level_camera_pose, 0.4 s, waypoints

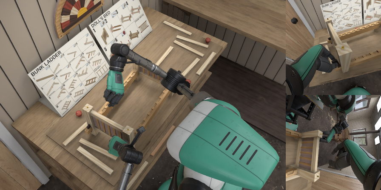R -147 977 657, -53 82 -24, 38 -3 -93, 11, tips 15 29 124, 15 65 125, 6 43 74, -10 40 66, -22 39 59. L -90 1142 537, 20 92 34, 87 -1 -49, 0, tips 15 -37 124, 16 -55 126, 7 -45 63, -10 -43 56, -22 -41 51. Base. Camera 1320, 0 82 58, 100 0 0
R463744414447582476538497407011t500500500i500500500m500500500r500500500l500500500 L477786384520592534587499451000t500500500i500500500m500500500r500500500l500500500 B500500500

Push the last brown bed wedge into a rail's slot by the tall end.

Rt500501500i500499500l500500499 L471786386547584525583467455000t502487496i502515494r500501500l501501500
